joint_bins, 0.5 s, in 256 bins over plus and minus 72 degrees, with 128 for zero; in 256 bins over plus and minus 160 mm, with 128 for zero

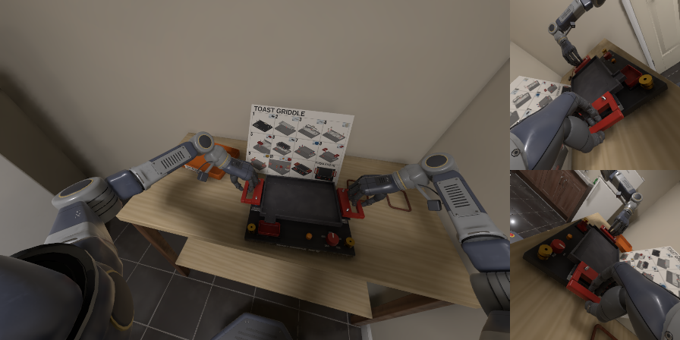R joints 44 65 -62 50 97 -92 -93, 557 -262 85, 6 12 -99, -5 99 12, 16, tips 16 29 125, 22 59 126, 4 60 126, -13 62 121, -28 55 110. L joints 46 71 -87 72 111 -65 -72, 534 145 85, 7 -12 -99, -7 99 -12, 16, tips 15 -29 124, 21 -60 125, 4 -60 126, -13 -62 121, -28 -56 109. Torso joints 624. Base. Camera 114 17 628, 69 15 -71, 21 -98 0

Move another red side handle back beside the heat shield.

128 128 128 128 128 128 128 112 127 122 128 128 139 128 128 140 127 128 136 128 129 144 127 128 128 128 128 128 128 128 110 128 135 128 128 118 128 128 115 127 128 120 128 128 113 128 128 128 128 128
